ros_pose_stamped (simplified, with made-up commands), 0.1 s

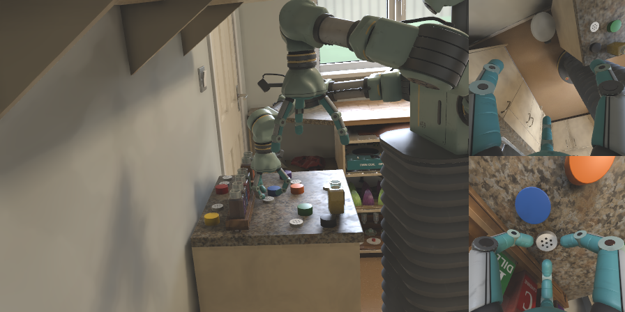R 534 -210 22, 0 0 -100, -34 94 0, 47, tips 0 -31 133, 27 16 132, -27 16 133. L 483 224 317, 0 0 -100, 0 -100 0, 142, tips 0 82 147, 71 -41 147, -71 -41 147. Base. Camera 660 1161 568, -2 -96 -28, -99 5 -10
right_pose: {position: {x: 0.5336, y: -0.2103, z: 0.0221}, orientation: {x: 0.175, y: -0.985, z: 0.000, w: 0.000}}
right_gripper: {position: 0.0468}
right_thumb: {thumb_x: 0.0000, thumb_y: -0.0315, thumb_z: 0.1328}
right_index: {index_x: 0.0270, index_y: 0.0157, index_z: 0.1321}
right_middle: {middle_x: -0.0272, middle_y: 0.0160, middle_z: 0.1326}
left_pose: {position: {x: 0.4830, y: 0.2241, z: 0.3168}, orientation: {x: 1.000, y: 0.000, z: -0.001, w: 0.000}}
left_gripper: {position: 0.1421}
left_thumb: {thumb_x: 0.0000, thumb_y: 0.0820, thumb_z: 0.1466}
left_index: {index_x: 0.0711, index_y: -0.0410, index_z: 0.1465}
left_middle: {middle_x: -0.0711, middle_y: -0.0410, middle_z: 0.1465}
base: {forward: 0.0000, left: 0.0000, turn_left: 0.000}

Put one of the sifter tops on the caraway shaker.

right_pose: {position: {x: 0.5336, y: -0.2105, z: 0.0190}, orientation: {x: 0.175, y: -0.985, z: 0.000, w: 0.000}}
right_gripper: {position: 0.0466}
right_thumb: {thumb_x: 0.0000, thumb_y: -0.0321, thumb_z: 0.1333}
right_index: {index_x: 0.0272, index_y: 0.0161, index_z: 0.1323}
right_middle: {middle_x: -0.0264, middle_y: 0.0156, middle_z: 0.1322}
base: {forward: -0.0002, left: -0.0001, turn_left: 0.000}
